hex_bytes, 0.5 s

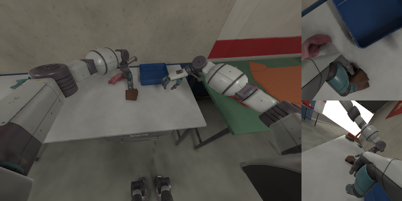R 139 565 527, -25 97 -1, -97 -25 1, 37, tips 22 29 153, 30 86 155, 6 87 154. L -167 622 574, 15 56 -82, 9 -83 -55, 29, tips 21 -33 153, 30 -82 154, 6 -83 154. Base. Head -6 54. Camera 1486, 0 81 58, 100 0 0

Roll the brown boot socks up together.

800800800800800800B078008008008008008008008008007FD8F06FAA517E7816C21800800800800800800800800800800800800800800
